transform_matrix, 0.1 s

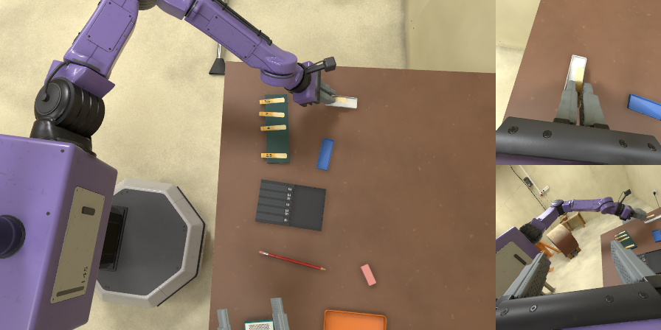R 459 -73 296, -30 95 -7, 89 25 -38, 94. L 598 445 50, 69 4 -73, 6 -100 0, 11. Camera 439 36 1051, -3 20 -98, 99 13 0
right matrix: 0.348 0.889 -0.297 0.459 0.177 0.249 0.952 -0.073 0.921 -0.384 -0.071 0.296; gripper: 0.094
left matrix: 0.726 0.063 0.685 0.598 0.047 -0.998 0.042 0.445 0.687 0.001 -0.727 0.050; gripper: 0.011

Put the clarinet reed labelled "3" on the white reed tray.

right matrix: 0.348 0.889 -0.298 0.459 0.177 0.250 0.952 -0.074 0.921 -0.384 -0.070 0.296
left matrix: 0.723 0.014 0.691 0.606 0.010 -1.000 0.010 0.454 0.691 0.000 -0.723 0.046; gripper: 0.010
